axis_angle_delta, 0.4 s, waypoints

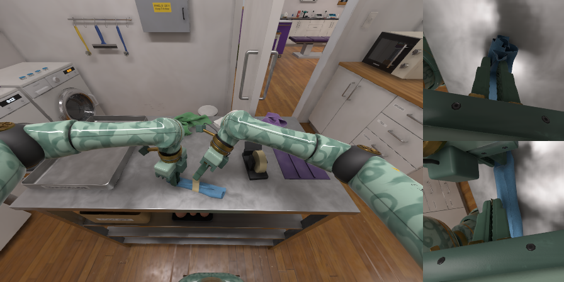R 412 47 66, -30 57 -77, 86 -19 -48, 2. L 421 130 17, -13 5 -99, 92 -36 -14, 11. Base. Head 0 45. Camera 163 0 477, 71 0 -71, 0 -100 0

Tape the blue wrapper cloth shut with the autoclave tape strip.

right position: 0.4 -0.1 0.0; rotation: -0.54 -0.81 -0.21 0.1; gripper: 0.3
left position: 0.0 0.0 -0.1
base: 0.0 0.0 0.0
head: -0.1 0.0
